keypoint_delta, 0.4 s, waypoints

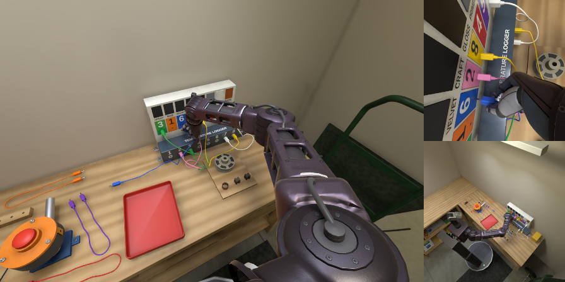R -107 514 569, -73 61 32, 67 73 13, 3, tips 10 28 105, 13 48 106, 6 38 53, -8 36 47, -18 35 43. Base. Head -37 46. Camera 637, 1 71 70, 100 -1 0

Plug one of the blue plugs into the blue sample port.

R498499503504503501498497500t503514495i502486495m500500500r500500500l501499501 B500500500
